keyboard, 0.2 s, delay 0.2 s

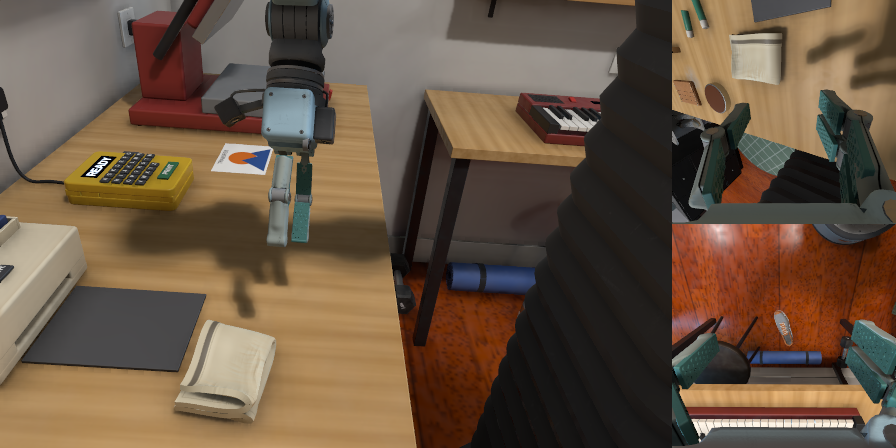R 832 262 839, 0 100 0, -100 0 1, 120. L -37 293 444, -2 86 -51, 9 51 85, 68. Camera 1206, 4 54 84, 100 -7 0

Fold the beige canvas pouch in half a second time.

-
